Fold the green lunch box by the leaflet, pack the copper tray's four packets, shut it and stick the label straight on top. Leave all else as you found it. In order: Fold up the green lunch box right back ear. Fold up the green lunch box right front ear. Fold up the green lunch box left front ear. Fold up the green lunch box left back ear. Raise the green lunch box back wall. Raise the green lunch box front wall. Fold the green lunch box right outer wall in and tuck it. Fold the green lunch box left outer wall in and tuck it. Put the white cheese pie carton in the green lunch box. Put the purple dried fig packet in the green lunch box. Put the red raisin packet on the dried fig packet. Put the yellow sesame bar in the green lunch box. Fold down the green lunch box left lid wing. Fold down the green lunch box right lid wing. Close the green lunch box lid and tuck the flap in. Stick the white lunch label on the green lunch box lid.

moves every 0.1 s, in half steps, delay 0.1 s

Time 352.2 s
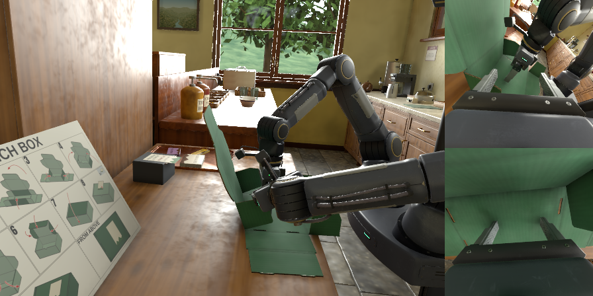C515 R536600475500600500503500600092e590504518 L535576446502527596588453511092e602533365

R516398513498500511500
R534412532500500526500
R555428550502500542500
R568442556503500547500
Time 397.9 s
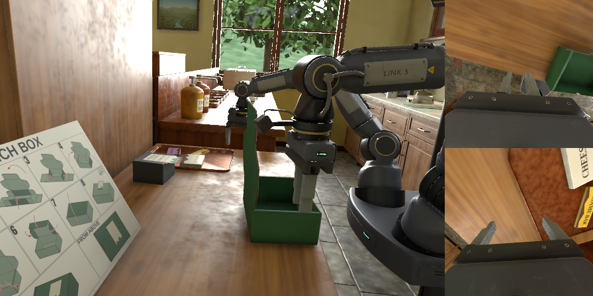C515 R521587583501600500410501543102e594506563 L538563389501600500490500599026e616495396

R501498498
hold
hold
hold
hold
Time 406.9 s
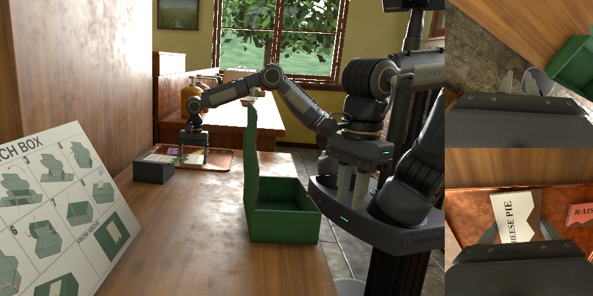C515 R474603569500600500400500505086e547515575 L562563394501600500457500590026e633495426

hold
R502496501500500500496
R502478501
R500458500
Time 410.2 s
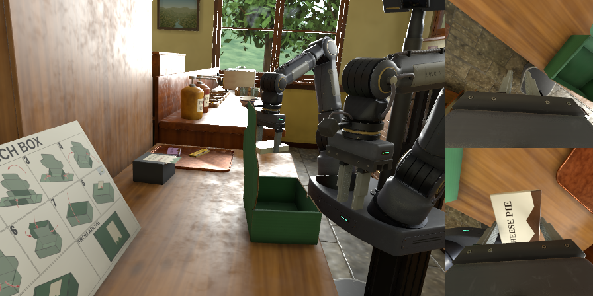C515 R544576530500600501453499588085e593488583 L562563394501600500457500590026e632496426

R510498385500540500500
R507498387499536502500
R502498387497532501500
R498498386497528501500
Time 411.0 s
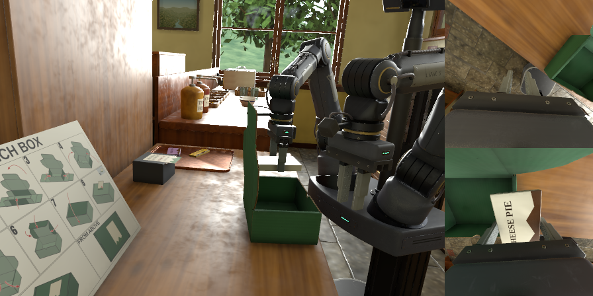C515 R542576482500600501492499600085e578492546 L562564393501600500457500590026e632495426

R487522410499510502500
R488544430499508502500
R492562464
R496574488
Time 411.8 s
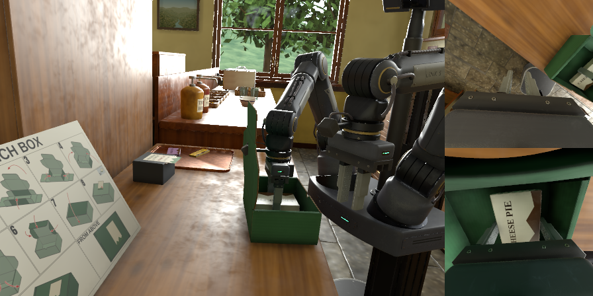C515 R540600466500600500498500600085e571504527 L562564393501600500457500590026e632495426

R501516503
R501504503
hold
hold
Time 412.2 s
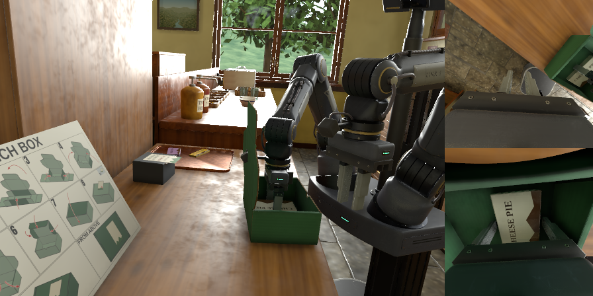C515 R539603466500600500498500600100e570504526 L562564393501600500457500590026e632495426

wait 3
R501498503
hold
hold
R502458504
R502418504
R503398502
R503404507500502500496
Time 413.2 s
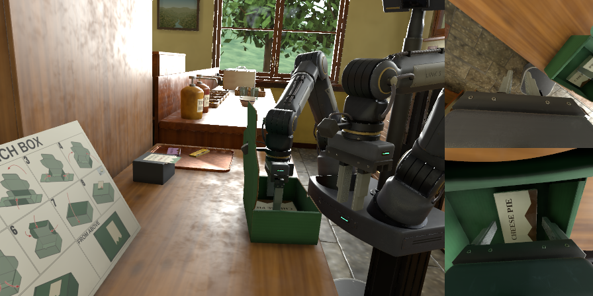C515 R540592466500600500498500600100e573500530 L562563394501600500457500590026e632495426

R504414531499508504500
R506434561498516511500
R509464589497522515500
R508486605499526516496
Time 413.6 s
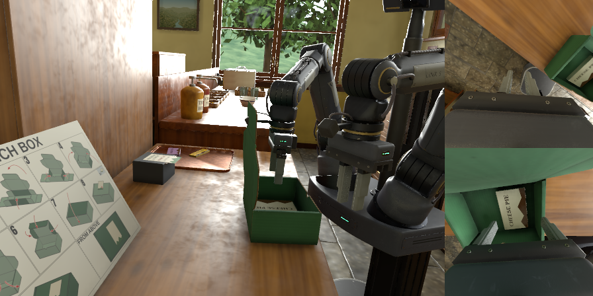C515 R540576475495600499506501600096e581492543 L562564393501600501457500590026e632495426

R506498611499528516500
R506500611498530518496
R501500608499530516500
R493500610499530516496
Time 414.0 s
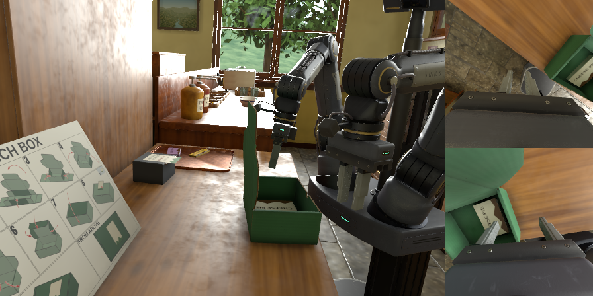C515 R542576497482598500526505596088e590486561 L562563394501600501457500590026e632495426

R478502607501530513500
R464502599501528510496
R449504589501528506500
R439506582501526503496
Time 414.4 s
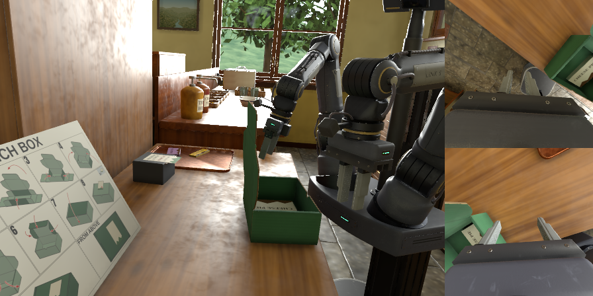C515 R534576521474597505548508587080e594486573 L562563394501600501457500590026e632496426

R435506574501526503500
R430506571502526501497
R428506570502524501500
R429506568500524500500
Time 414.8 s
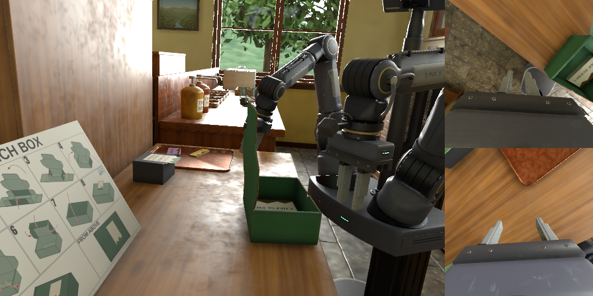C515 R521578534475596510561508579073e590487572 L562563394501600500457500590026e632495426

R429506568499524502500
R429506566501524503500
R429508568502524501500
R429508568500524500500
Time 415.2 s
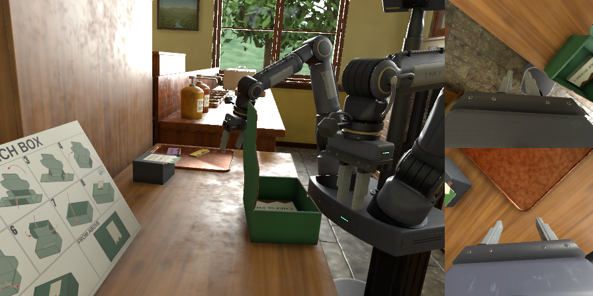C515 R506579548477596514574508566073e582489569 L562563394501600500457500590026e632495426

R430506567500524500500
R430506567499524502500
R429506568501524503500
R429506568502524501500
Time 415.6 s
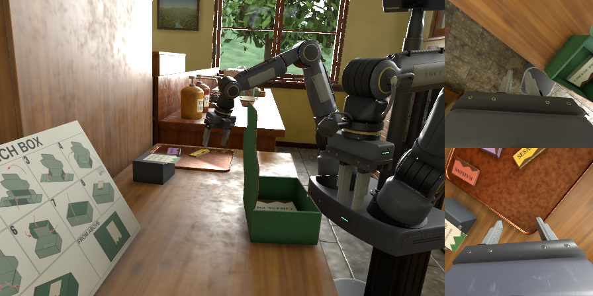C515 R490581563480596518585508552073e571494566 L562563394501600500457500590026e632495426

R429506568500524500500
R430506567499524502500
R430506567501524503500
R430506567502524501500
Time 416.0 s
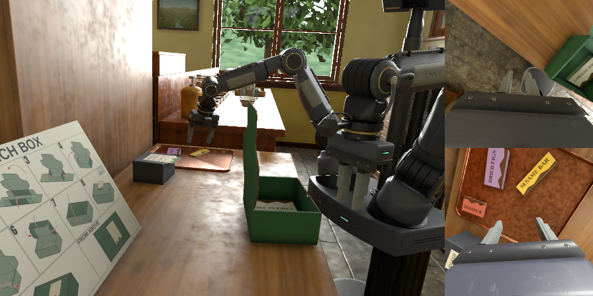C515 R475583577483596521593508536073e558503565 L562563394501600500457500590026e633495426

R429508568500524500500
R429508568499524502500
R435506563501522503500
R441504557502522501500
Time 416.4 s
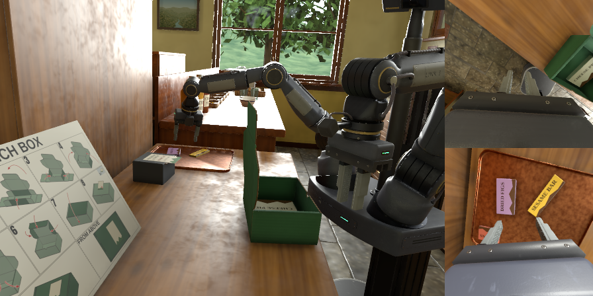C515 R460585591488596524598508519073e543519568 L562563394501600500457500590026e633495426

R457502541500516500500
R479502522
hold
hold
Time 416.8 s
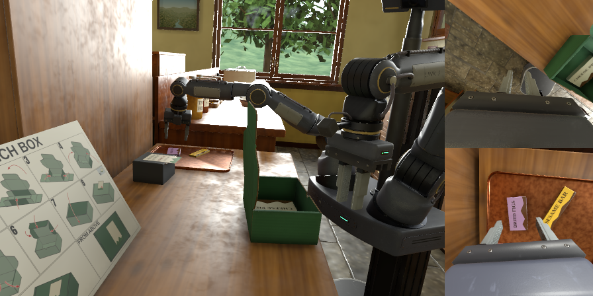C515 R453586598490596525599508510073e536530571 L562563394501600500457500590026e633495426

hold
hold
hold
R504498498
hold
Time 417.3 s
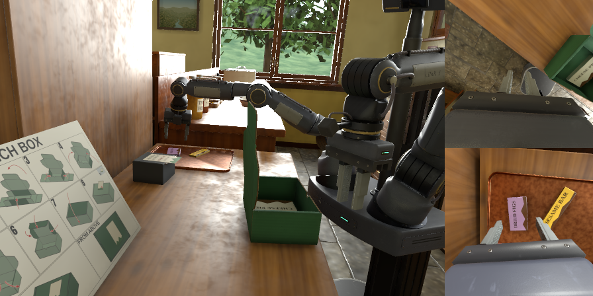C515 R453585598490596525599508510073e536530571 L562563394501600500457500590026e633495426

hold
hold
R496528509
R492556516501500503500
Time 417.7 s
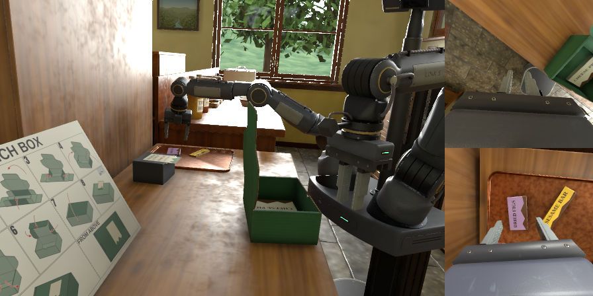C515 R453586598490596525599508510073e536530571 L562563394501600500457500590026e633495426

R490566520
R493554514
R496544509
R499530504
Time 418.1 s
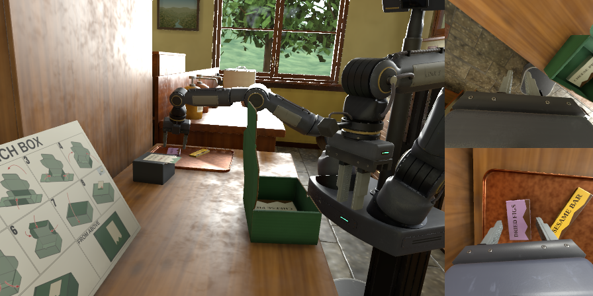C515 R450599601489596525599509510073e534535572 L562563394501600500457500590026e633495426

R501518503
R502506501
hold
R500500500500500500496
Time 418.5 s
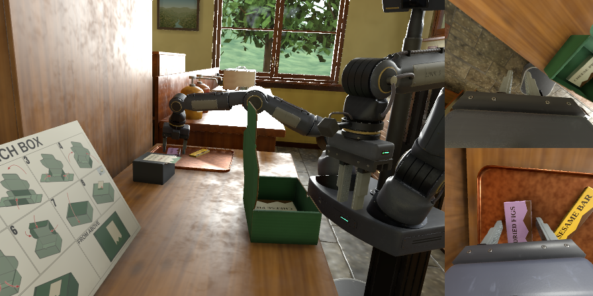C515 R450602601489596525599509510073e533536572 L562563394501600500457500590026e633495426

hold
hold
hold
R502498501500500500496
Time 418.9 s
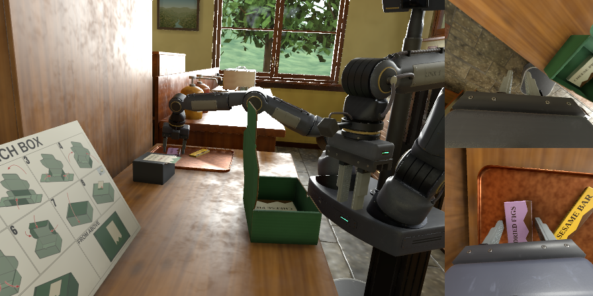C515 R450602601489596525599508510069e533537572 L562563394501600500457500590026e633495426

hold
R502498501499500502496
hold
R503498499500500500496
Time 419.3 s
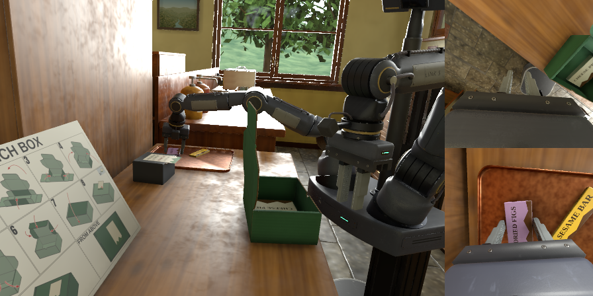C515 R450602601489596525599509510061e533537572 L562563394501600500457500590026e633495426

R503498499
R503498499500500500496
hold
R503494499500500500496
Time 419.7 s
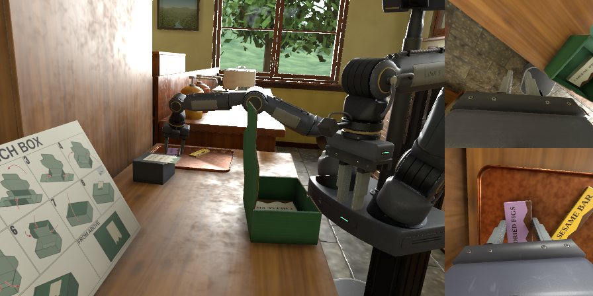C515 R450602601489596525599509510056e533537572 L562563394501600500457500590026e633495426

R505478496
R507458493
R509444489
R509446489
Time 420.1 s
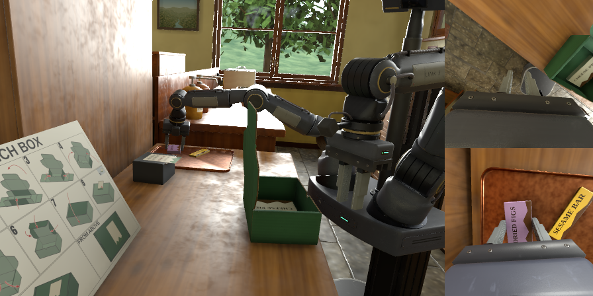C515 R451595600489596525599509510056e535533572 L562563394501600500457500590026e633495426

R508466495
hold
hold
hold
R529474485500490500500
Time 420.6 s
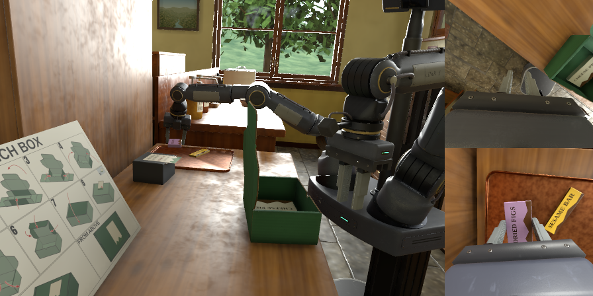C515 R452591599489596525599508510056e535532571 L562563394501600500457500590026e633495426

R559452472500478500500
R578440458501472503500
R583450449500470500500
R585460439499470497500
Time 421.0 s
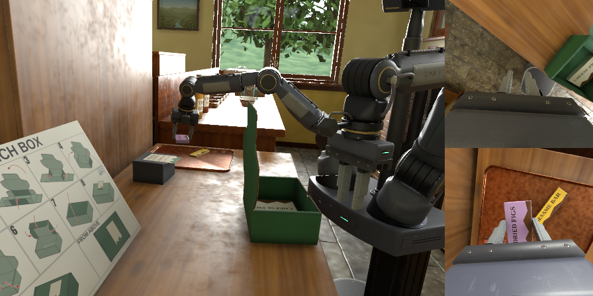C515 R463582593484596523596510526056e551509568 L562563394501600500456500590026e633495426

R586474430499470497500
R584486426500474500500
R582492422500474500500
R579494423499476497500
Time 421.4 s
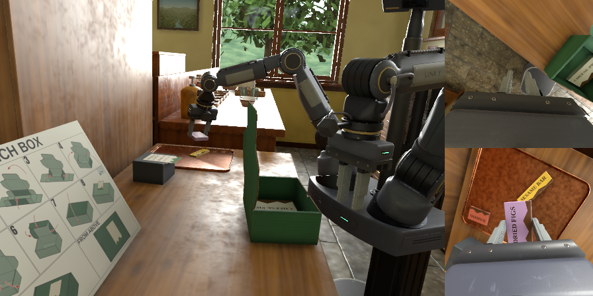C515 R481577578480596520589510545056e569495568 L562563394501600500457500590026e632495426

R580496418499474497500
R581496419500476500500
R577496422500476500500
R580496421498476499500
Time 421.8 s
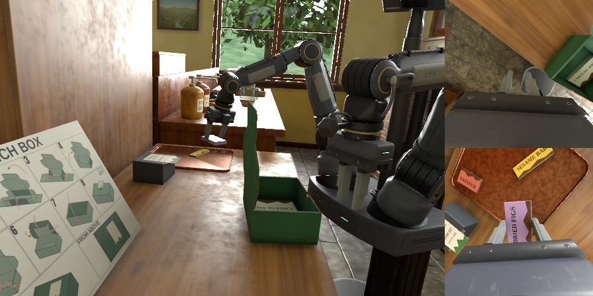C515 R499577559476596515577509563056e582489571 L562563394501600500457500590026e632495426

R578498420498476499500
R578498420500476500500
R579496423501476498500
R580496421501474498500
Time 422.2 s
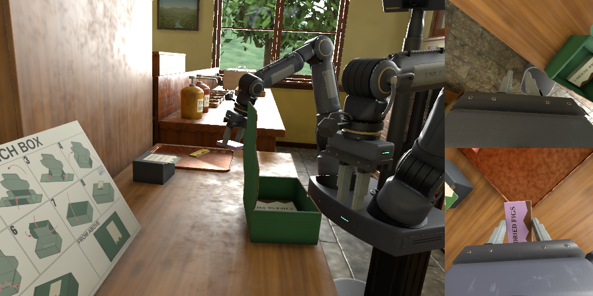C515 R516576541474596511565509576056e590487574 L562563394501600500457500590026e632495426

R580496421498474499500
R580498418498476499500
R575496418498476499500
R568498411500474500500
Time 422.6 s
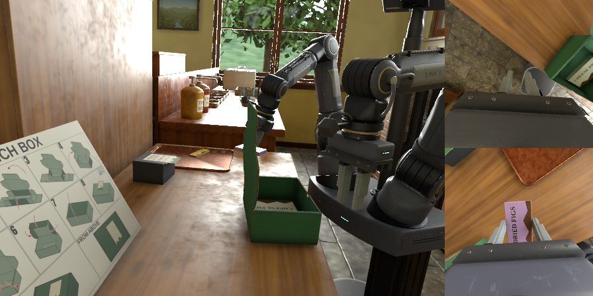C515 R530576526473596506552509585056e594486575 L562563394501600500457500590026e632495426

R557498406500474500500
R541498398500476500500
R525498392498478499500
R513500389498478499500
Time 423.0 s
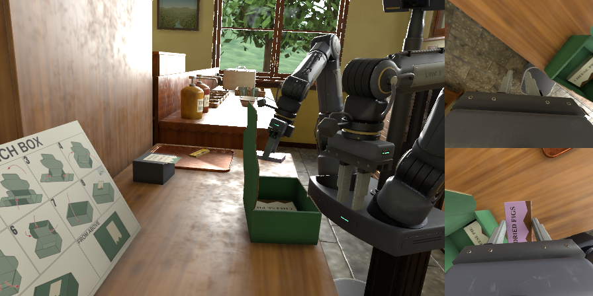C515 R541576502472596501534508594056e592486563 L562563394501600500457500590026e632495426

R503500390498478499500
R498498389500478500500
R498498389500480500500
R498500386497480501500
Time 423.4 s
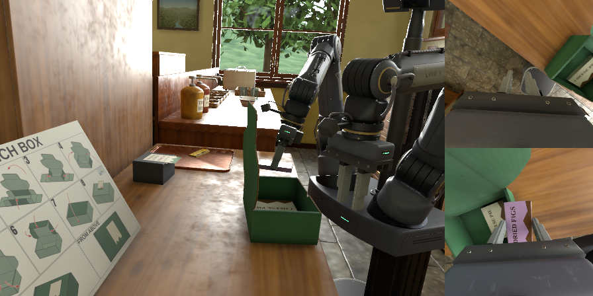C515 R542576478473596498519508598056e587489545 L562563393501600500457500590026e632495426

R496500390497480501500
R496498390497480501500
R497498391499480502500
R498512401499482502500
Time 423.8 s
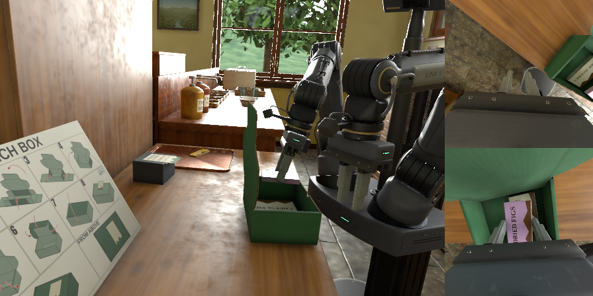C515 R541576457474596494506508599056e583497528 L562564393501600500457500590026e632495426

R499530413498484499500
R496554445498488499500
R495570478
R497578498
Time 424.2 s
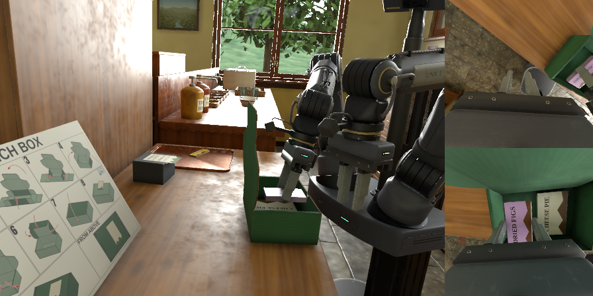C515 R540584441475596491496508600056e580505517 L562564393501600500457500590026e632495426

R499578504
R501564503
R501544503499500502515
R501522503
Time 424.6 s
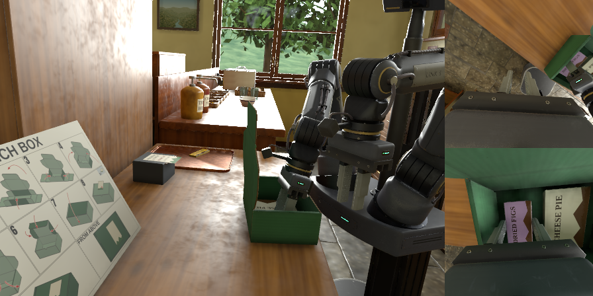C515 R540600441475596491496509600056e579509513 L562564393501600500457500590026e632495426

hold
hold
hold
hold
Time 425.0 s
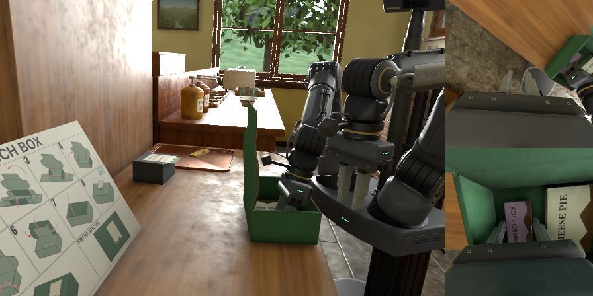C515 R540602441474596490496509600071e579509513 L562563393501600500457500590026e632495426

R501498503
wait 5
R501498503
hold
hold
R502456504
R502414504
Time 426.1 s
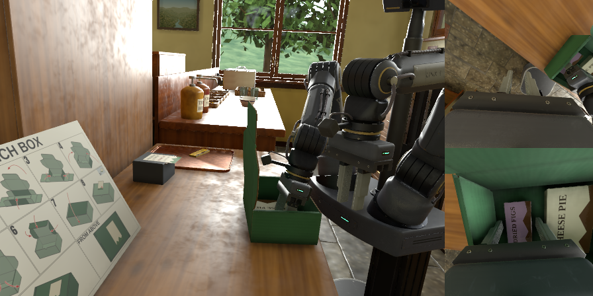C515 R540596441474596490496509600071e579508514 L562564393501600501457500590026e632495426

R502392504
R504400512500500500496
R505424544502502501500
R506448578503502502500
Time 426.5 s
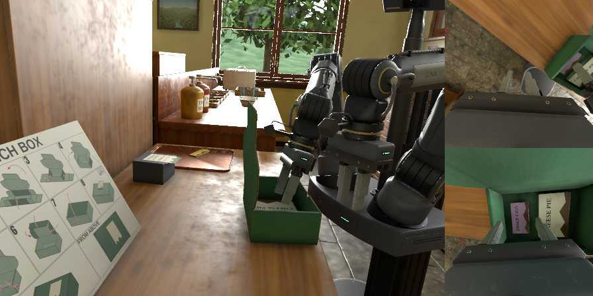C515 R540578447473596491496508600067e582501521 L562564393501600501457500590026e632495426

R506472604503502502500
R508490613506502502496
R506500619506502502500
R506500619505502503500
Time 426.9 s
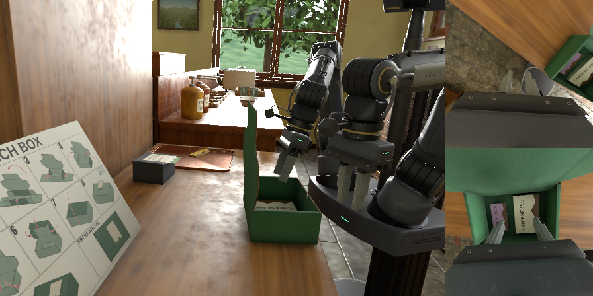C515 R541576467472596494497506600063e586491539 L562564393501600501457500590026e632495426

R507498617505502503500
R507498617
R503500616506502502500
R501500620
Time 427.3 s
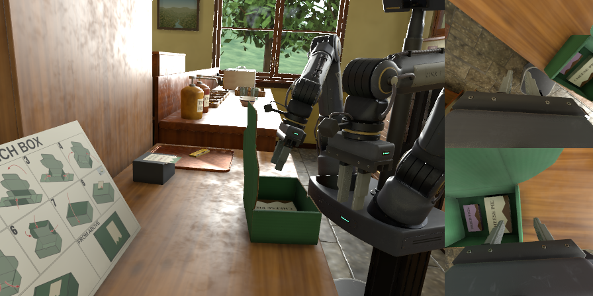C515 R542576492470595497498503600063e590486558 L562563394501600501457500590026e632495426

R497498618503502502500
R493498613503502502500
R485498612
R477500612
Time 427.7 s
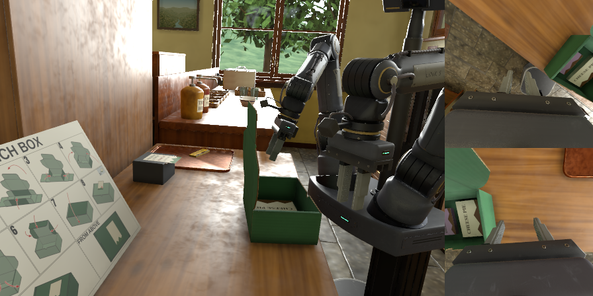C515 R540576519469595499499501600063e596486577 L562563394501600501457500590026e632496426

R464502603
R447502592500502500500
R431504577
R420506565502502501500
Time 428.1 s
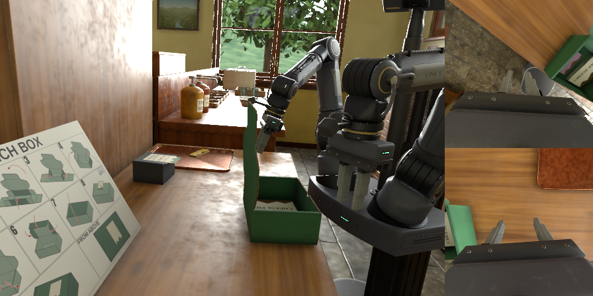C515 R528577537469595499500501600063e599487586 L562563394501600500457500590026e632496426

R412508550
R409508541
R407510537500502500500
R407510533
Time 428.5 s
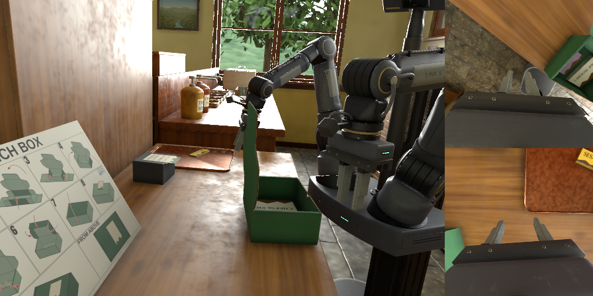C515 R508579546470595500501501600063e590488579 L562563394501600500457500590026e632495426

R404508533
R405508536
R406508534
R406510534
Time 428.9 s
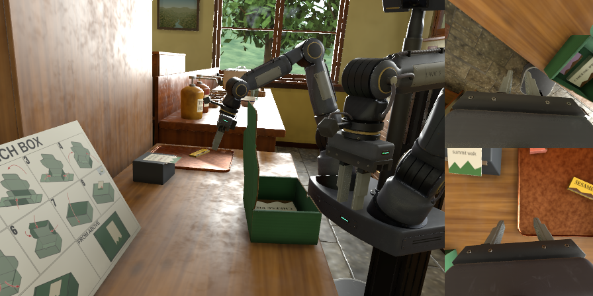C515 R490581552470595500501501600063e576492572 L562563394501600500457500590026e632495426

R407510533
R406508534
R406508534499502502500
R409508534
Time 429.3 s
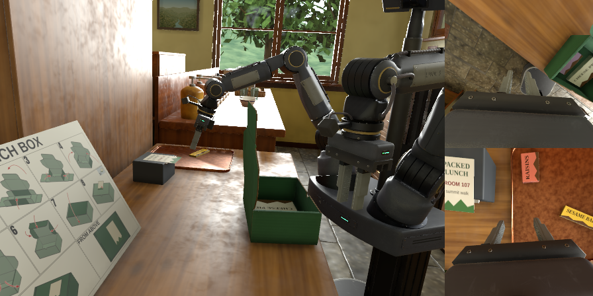C515 R470583559470595500501501600063e561500569 L562563394501600500457500590026e632495426

R406510534
R406508534
R409508534
R415508531
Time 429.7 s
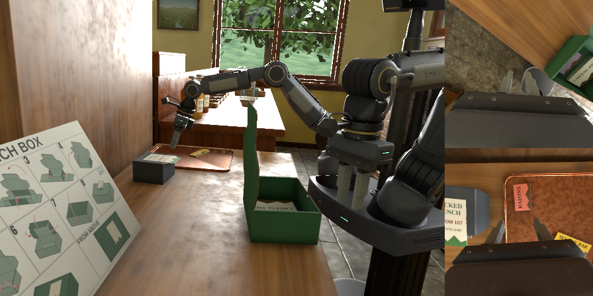C515 R450585566470595500502501600063e545516569 L562563394501600500457500590026e633495426

R443506522
R477500509
hold
hold
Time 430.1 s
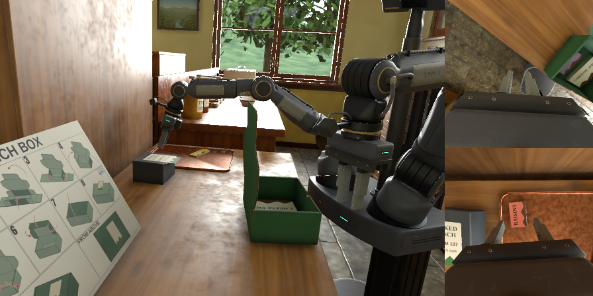C515 R442586569469595500502501600063e539525569 L562563394501600500457500590026e633495426

hold
hold
R503498499
hold
R503498499
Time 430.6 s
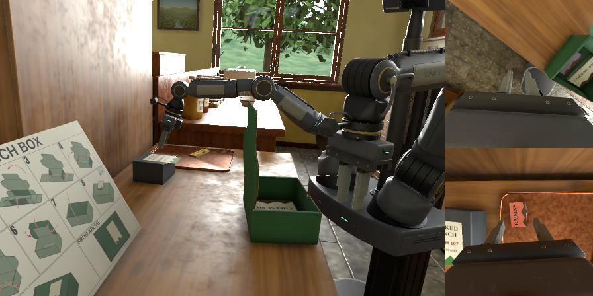C515 R443586569469595500502501600063e539524569 L562563394501600500457500590026e633495426

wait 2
R492526497502502501500
R483554496
R481566497
R486554500
